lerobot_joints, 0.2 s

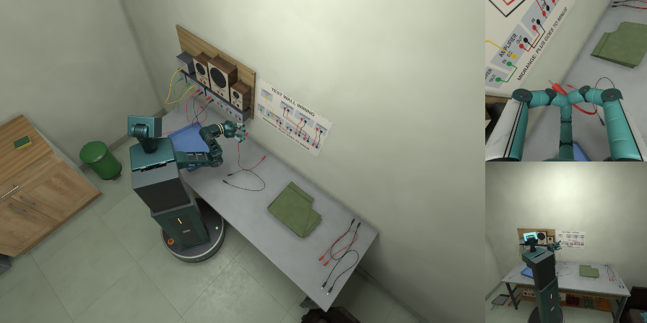R joints 85 54 138 9 -109 159, 115 -489 407, -9 -73 -68, -46 63 -62, 1, tips 0 -5 133, 9 5 138, -9 5 138. Torso joints 555. Base. Camera -752 -225 1620, 50 -15 -86, -29 -96 0
{"j1.pos": 85.3, "j2.pos": 54.0, "j3.pos": 137.8, "j4.pos": 9.2, "j5.pos": -108.9, "j6.pos": 158.6, "grip.pos": 0, "thumb_x.pos": 0.0, "thumb_y.pos": -5.1, "thumb_z.pos": 133.5, "index_x.pos": 9.1, "index_y.pos": 5.3, "index_z.pos": 137.6, "middle_x.pos": -8.9, "middle_y.pos": 5.2, "middle_z.pos": 137.7, "t1.pos": 555.4, "forward.pos": 0.0, "left.pos": 0.0, "turn_left.pos": 0.0}

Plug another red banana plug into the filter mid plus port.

{"j1.pos": 83.6, "j2.pos": 60.9, "j3.pos": 136.7, "j4.pos": 5.1, "j5.pos": -110.4, "j6.pos": 155.9, "grip.pos": 0, "thumb_x.pos": 0.0, "thumb_y.pos": 3.7, "thumb_z.pos": 127.1, "index_x.pos": -9.8, "index_y.pos": -5.7, "index_z.pos": 120.2, "middle_x.pos": 10.0, "middle_y.pos": -5.8, "middle_z.pos": 120.2, "t1.pos": 555.4, "forward.pos": -0.1, "left.pos": 0.0, "turn_left.pos": 0.0}
